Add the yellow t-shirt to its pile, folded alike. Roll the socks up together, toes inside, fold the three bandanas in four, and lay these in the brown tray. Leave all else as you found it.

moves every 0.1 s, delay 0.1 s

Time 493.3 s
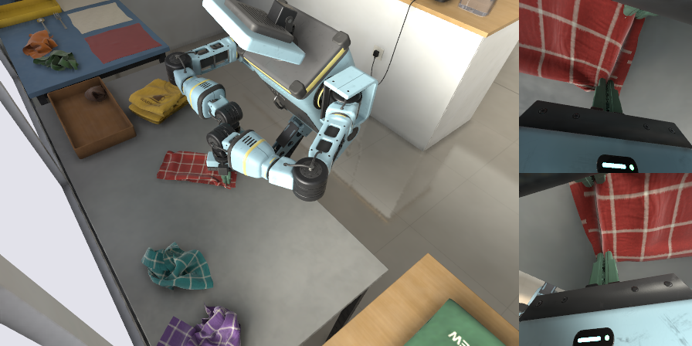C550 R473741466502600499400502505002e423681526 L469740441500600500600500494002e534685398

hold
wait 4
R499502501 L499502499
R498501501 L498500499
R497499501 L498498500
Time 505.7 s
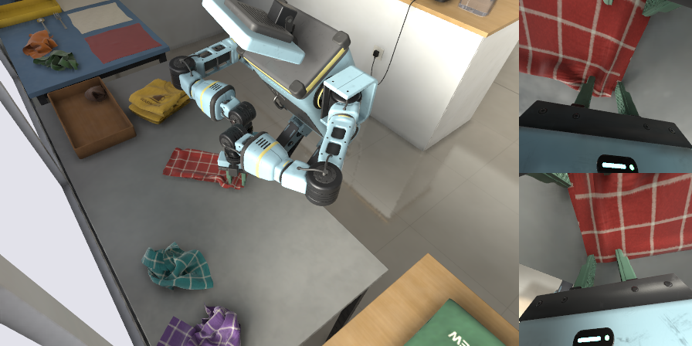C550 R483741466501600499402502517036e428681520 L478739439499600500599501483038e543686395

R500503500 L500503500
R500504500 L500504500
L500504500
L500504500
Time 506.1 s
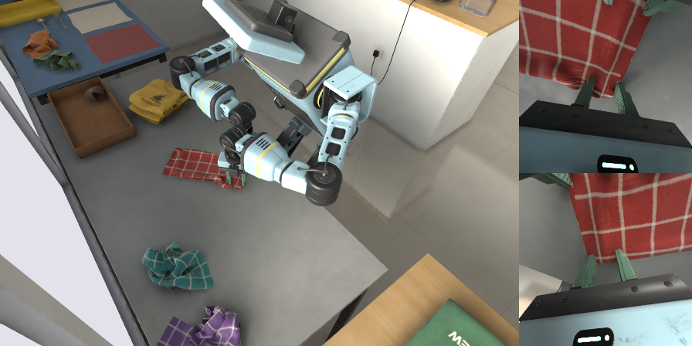C550 R483741465502600499402502517036e428681520 L478740439498600500599502483038e543686395

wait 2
R500504500500500500495 L500504500500500500493
hold
R500503500
hold
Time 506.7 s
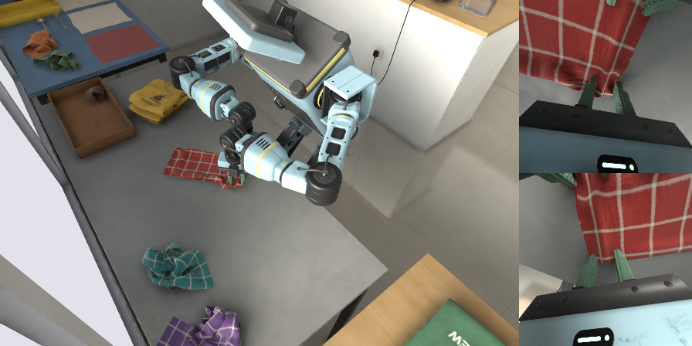C550 R484741465502600498402502517031e428681520 L478740439498600500599502483031e542686395

R499503500501500500495 L500503499500500500495
hold
R499504500 L500504500500500500497
hold
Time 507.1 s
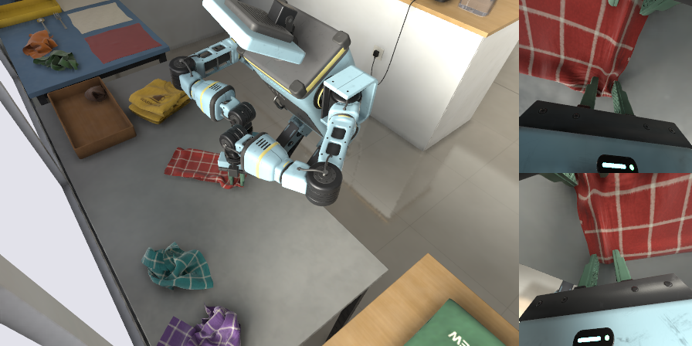C550 R484741465502600499402502517026e428681520 L478740439498600500598502483024e543686395

R499503500500500501495 L500503500500500500497
hold
R499503500501500500497 L500504499
L500504499500500500497
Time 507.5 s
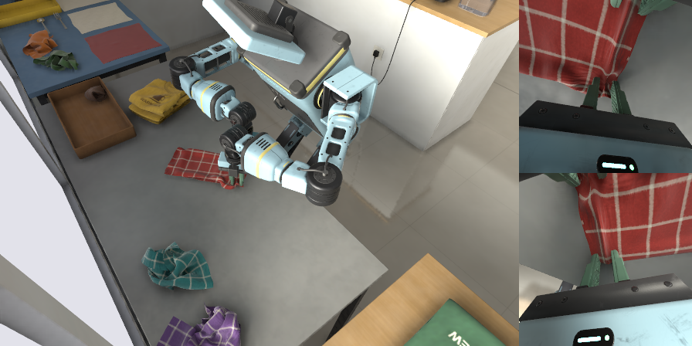C550 R484741465502600499402502517019e428681520 L478740439498600500598502483022e543686395

R499504501
hold
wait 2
R499503500501500501496
L500503500500500499503
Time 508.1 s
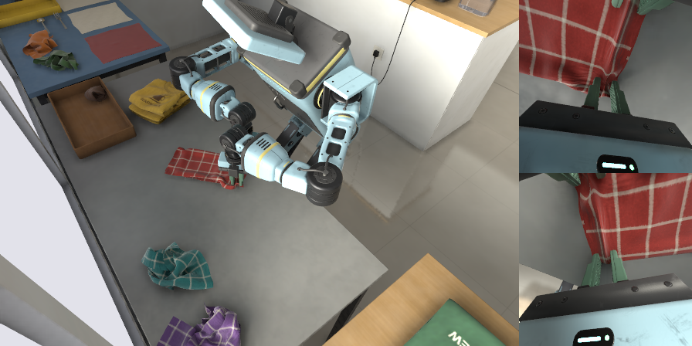C550 R484741465502600499402502517019e428681520 L478740439498600500598502483019e543686395

R499503501500500500497
L500503500500500500497
hold
hold
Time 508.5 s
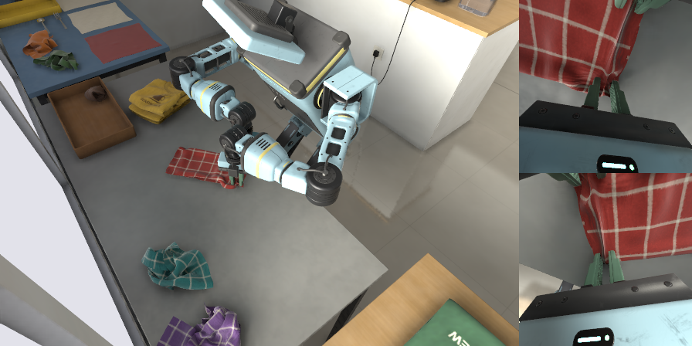C550 R484741465502600498402502517013e428681520 L478740439498600500598502483019e543686395

R499503500501500501497
hold
R499503500501500500497
hold
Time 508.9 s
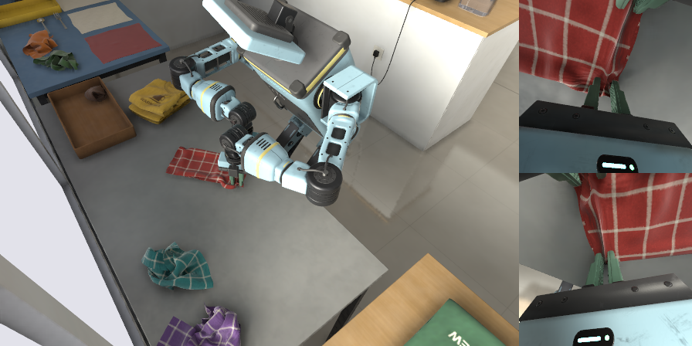C550 R484741465502600499401502517004e428681519 L478740439498600500598502483019e543686395

R499502501500501500497
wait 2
R500503500
hold
R499503501501500500506
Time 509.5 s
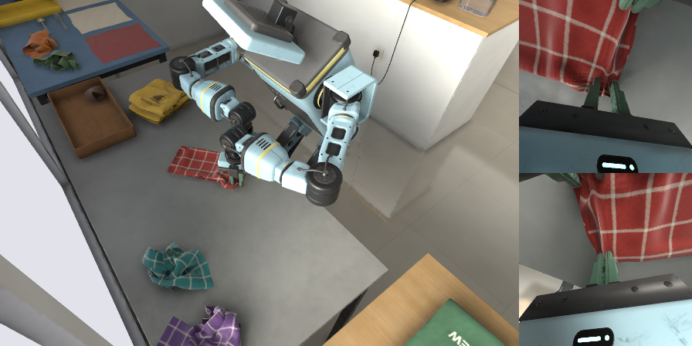C550 R484741465502600499402502518002e428681520 L478740439498600500598502483019e543686395

hold
hold
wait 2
R500502500 L500501499500500500507
R500501500 L500499499500500500521
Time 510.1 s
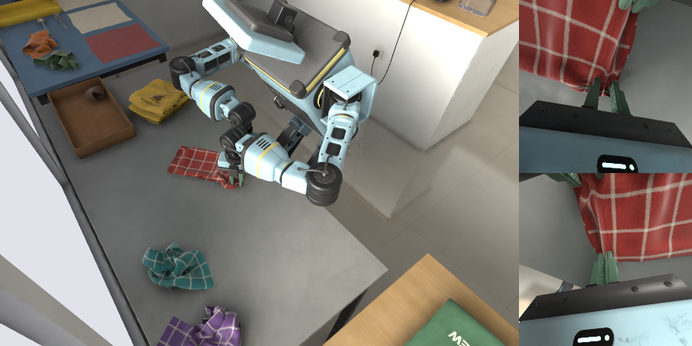C550 R484741465502600499402502518002e428681520 L478740439498600500598502483019e543686395

R500499500 L500494500
R500498500 L500488500
L499482499
L499478498
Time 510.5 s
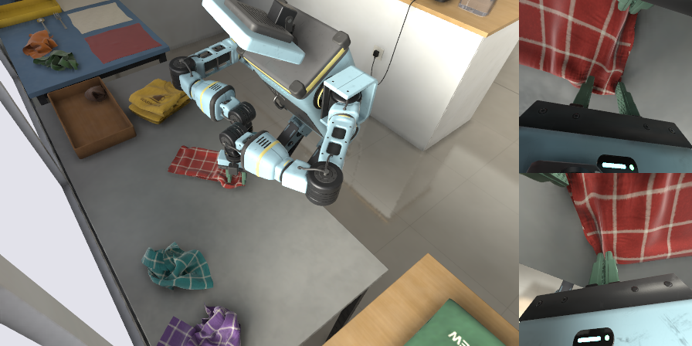C550 R484741465502600499402502518002e428681519 L478737439498600500598502483040e543685395

L499477496
L499478495500499500504
L499481494499497501500
L501484494499494502500
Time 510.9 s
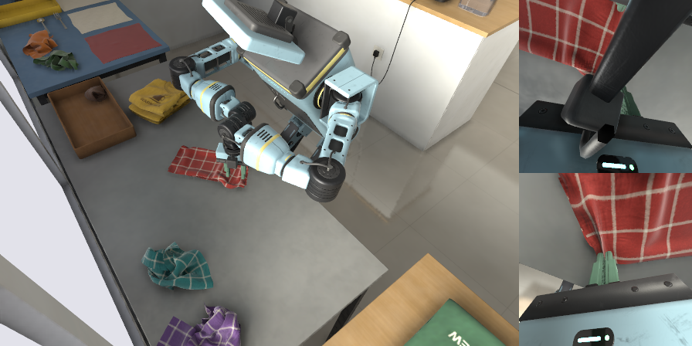C550 R484740465502600499402502518002e428681519 L478727437498600500599502484044e543681395

L503487492498491504500
L505488490498488505500
L507488488498487505500
L509489485497487506500e520493495
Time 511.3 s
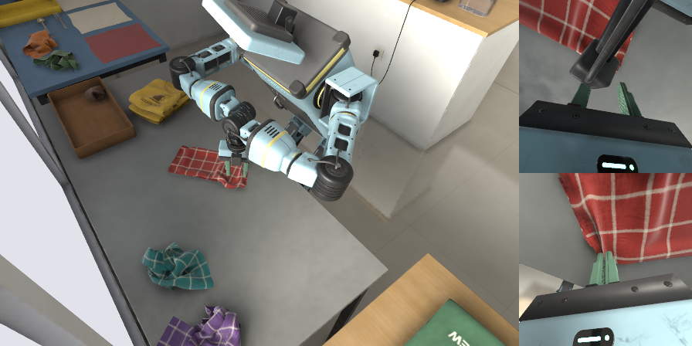C550 R484740465502600499402502518002e428681519 L480721434492600497600508498044e547678393

L512490483497488506500e524492495
L514491481498488505500
L516492480498487505500
L517495480497488505500
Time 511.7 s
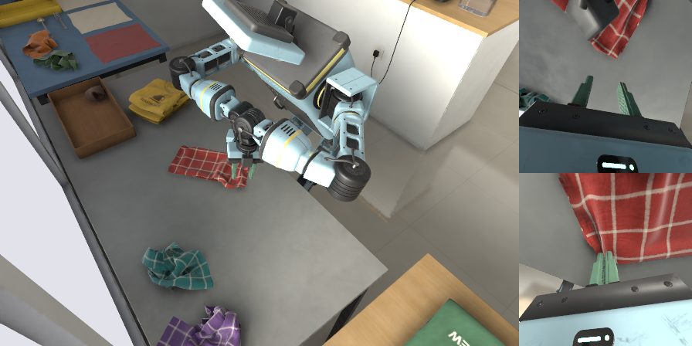C550 R484740465502600499402502518002e428681519 L485717426485598491597517516044e557675391

L515497482497490504500
L512498485498492504500
L509499489499494503500
L506500493500496501500
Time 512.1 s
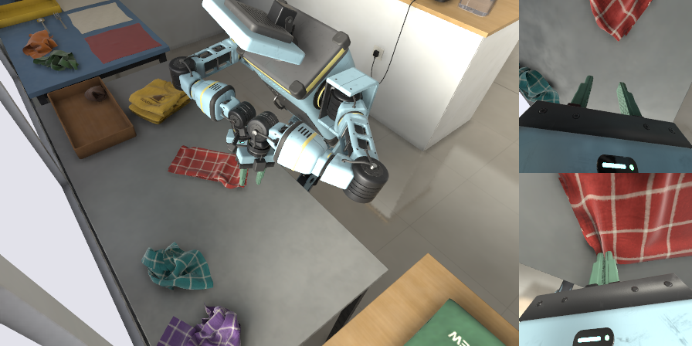C550 R484740465502600499402502518002e428681519 L491715419480597485592524530044e568676391

L502500497
hold
L500500500
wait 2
R499500500
R498500499 B498500500
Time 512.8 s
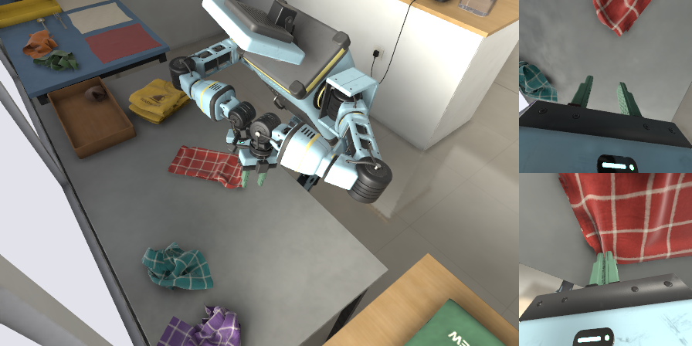C550 R484740465502600499402502518002e428681519 L492715418480597484592524532044e570676391

R497500498 B497500500
R497500497 B496500500
R496500496 B494500500
R495500495 B493499500
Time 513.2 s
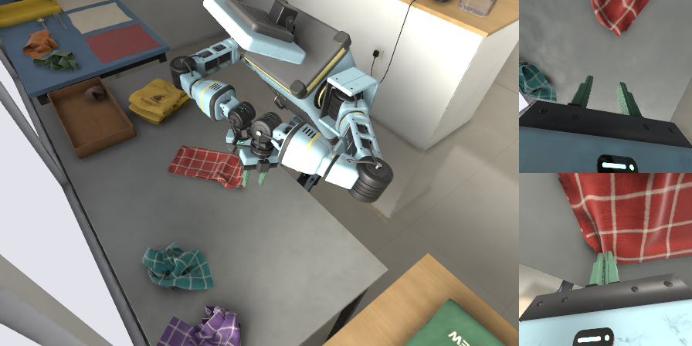C550 R483740465502600499402502518002e429681520 L493715418480597484592524532044e571676391

R495500495 B492499499
R494500495 B491499499
R492500493 B490499500
R492500492 B489499500
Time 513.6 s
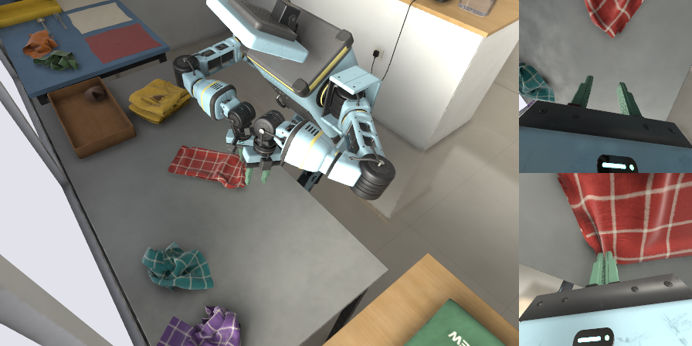C550 R483741465502600499402502518002e431681523 L495715421480597484592524531044e574676394

R491500492 B488499500
R491500492 B488499499
R490500491 B487499499
R489500490 B486499500
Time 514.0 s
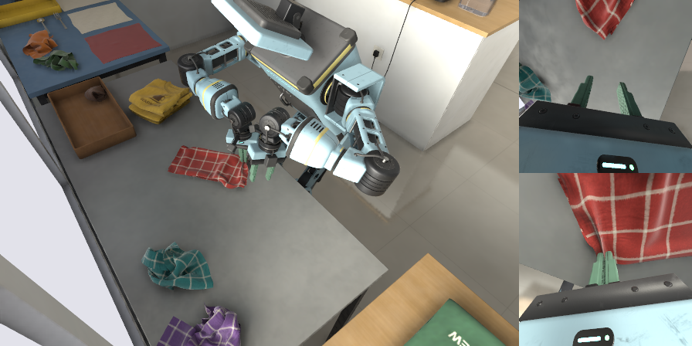C550 R483740465502600499402502518002e435682526 L499715424480597484592524531044e577676397

R489499490 B485499500
R489499490 B484499500
R488500490 B484499499
R488500489e502496498 B484499499
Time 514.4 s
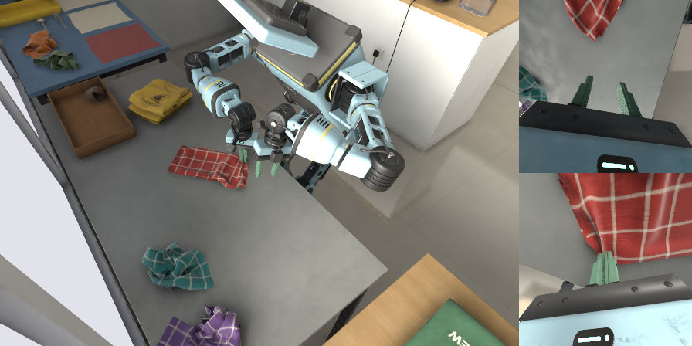C550 R483740465502600499402502518002e440682530 L504715429480597484592524531044e582676401

R488500488 B483499499
R487500488 B483499500
R488500489 B483498500
R487500489 B483498500
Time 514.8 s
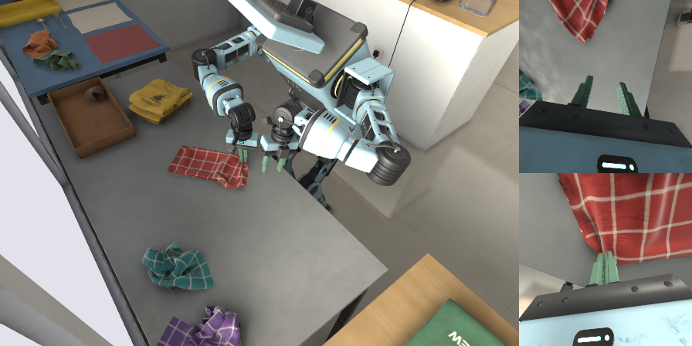C550 R483741465502600499402502518002e447681534 L509715434480597484592524531044e587676406

R487500489500499500500 B483499499
R488500489 B483499499
R488500488 B484499499
R488500489 B484499500
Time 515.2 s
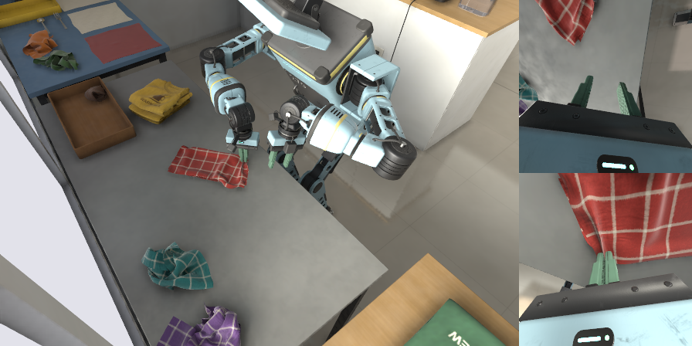C550 R483741465502600499402502518002e454682537 L514715439480597484592524531044e592676411

R488500490 B484499500
R489499490 B485498500
R489499490 B486498499
R489500490 B486499499
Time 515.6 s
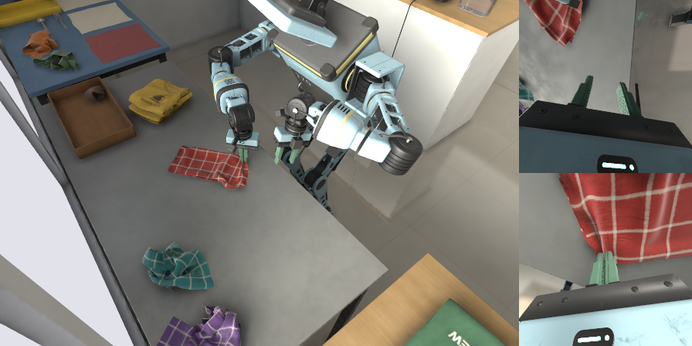C550 R483740466502600500402502518002e461682540 L520715443480597484592524531044e597676416

R490500491 B487499500
R492500492 B488499500
R492500492 B489499500
R492500493 B490499499
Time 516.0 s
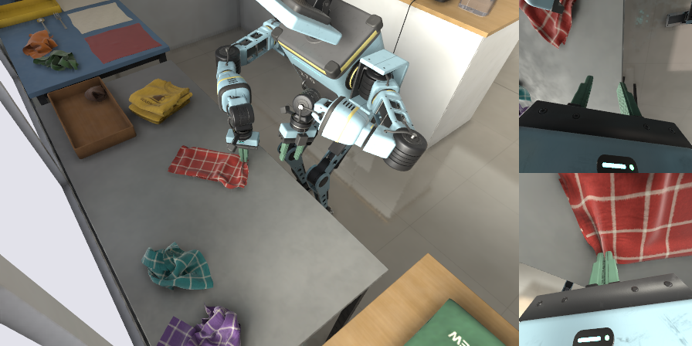C550 R483740466502600499402502518002e468682541 L524715447480597484592524531044e601676419

R493500494 B490500500
R494500495 B491500500
R495500495 B493499500
R496500495 B495499500
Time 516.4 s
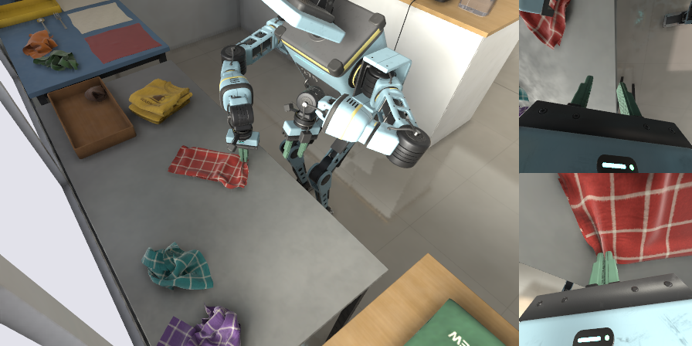C550 R483740466502600499402502518002e473682542 L527715450480597484592524531044e605676422

R496501497 B496500500
R497500498 B496500499
R499500498
hold
